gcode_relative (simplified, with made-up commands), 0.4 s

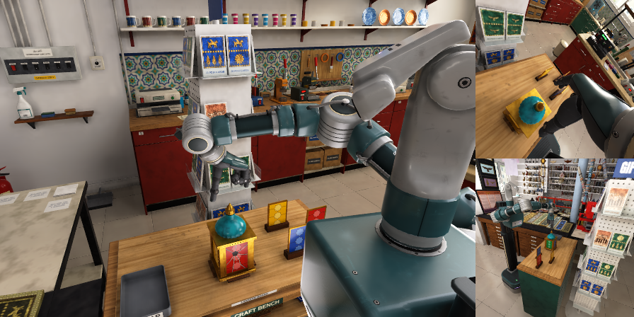R 479 182 1090, 0 0 -100, 57 -82 0, 96, tips 15 -12 123, 24 105 124, 6 106 125, -10 40 67, -21 39 59. Base. Camera -198 266 1482, 91 -15 -40, -17 -99 -2

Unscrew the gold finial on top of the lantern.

G91 G1 X1.2 Y-0.4 Z-18.1 A-0.2 B-0.1 C-6.6 S80.5
M100 (thumb) 0.2 11.2 1.1
M100 (index) 0.8 -15.2 1.4
M100 (middle) 0.1 -12.0 0.0
